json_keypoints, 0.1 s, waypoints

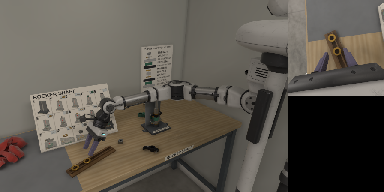R 583 621 77, -9 50 -86, 98 19 0, 48. Base. Camera -204 735 654, 83 -42 -38, -45 -89 1
{"arm": {"points": [594.3, 561.6, 180.3, 549.8, 614.5, 76.5, 616.2, 627.5, 76.7]}, "base": [0.0, 0.0, 0.000]}

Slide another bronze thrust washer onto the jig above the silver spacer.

{"arm": {"points": [591.6, 568.2, 170.2, 547.4, 621.5, 66.5, 613.9, 634.1, 66.7]}, "base": [0.0, -0.7, 0.000]}
